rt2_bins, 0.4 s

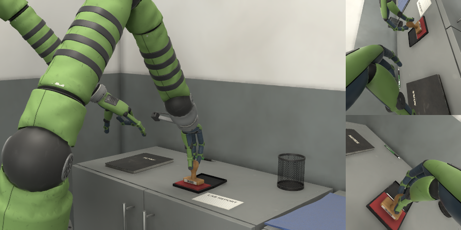R 670 -52 81, 16 6 -98, 92 36 17, 26, tips 15 22 147, 24 62 143, 6 63 144. L 622 218 144, 52 25 -82, -43 90 0, 84, tips 15 27 141, 15 -110 144, 6 -34 81. Camera -332 -980 451, 69 70 -16, 71 -70 0

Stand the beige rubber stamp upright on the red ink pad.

0 128 128 128 128 128 128 187 128 122 128 129 132 129 128 132 129 128 128 128 128 128 128 75 128 128 128 128 128 128 128 128 128
